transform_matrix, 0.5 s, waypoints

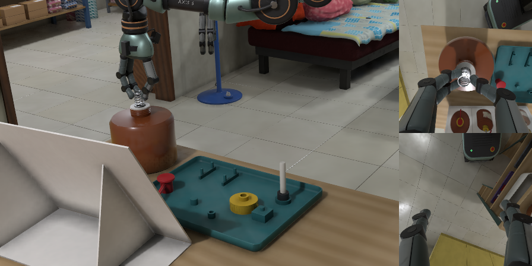R 487 -203 200, 0 0 -100, 0 100 0, 126, tips 0 -75 146, 12 74 147, -12 74 147. L 609 177 182, 5 -2 -100, -87 49 -5, 14, tips 0 16 145, 12 -14 146, -12 -16 146. Base. Camera 238 1530 645, 16 -91 -38, -99 -14 -7
right matrix: -1.000 0.000 -0.002 0.487 0.000 1.000 0.000 -0.203 0.002 0.000 -1.000 0.200; gripper: 0.126; thumb: 0.000 -0.075 0.146; index: 0.012 0.074 0.147; middle: -0.012 0.074 0.147
left matrix: -0.493 -0.869 0.048 0.609 -0.870 0.492 -0.023 0.177 -0.004 -0.053 -0.999 0.182; gripper: 0.014; thumb: 0.000 0.016 0.145; index: 0.012 -0.014 0.146; middle: -0.012 -0.016 0.146
base: 0.000 0.000 0.000

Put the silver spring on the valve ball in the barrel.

right matrix: -1.000 0.001 -0.003 0.487 0.001 1.000 -0.001 -0.203 0.003 -0.001 -1.000 0.200
left matrix: -0.484 -0.874 0.041 0.608 -0.875 0.484 -0.026 0.176 0.003 -0.049 -0.999 0.169; gripper: 0.000; thumb: 0.000 0.006 0.141; index: 0.012 -0.006 0.144; middle: -0.012 -0.008 0.143
